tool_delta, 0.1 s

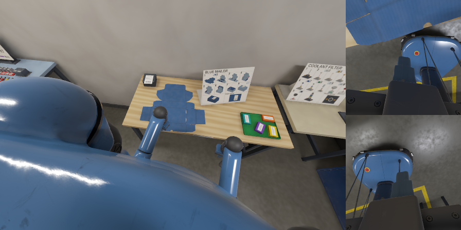R 296 758 154, 5 100 -2, 95 -5 -31, 0. L -77 757 337, -4 100 3, 83 5 -56, 0. Base. Head 26 59. Camera 862, 0 86 51, 100 0 0

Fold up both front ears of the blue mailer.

R500500500500500500501 L500500500500500500501 B513502521
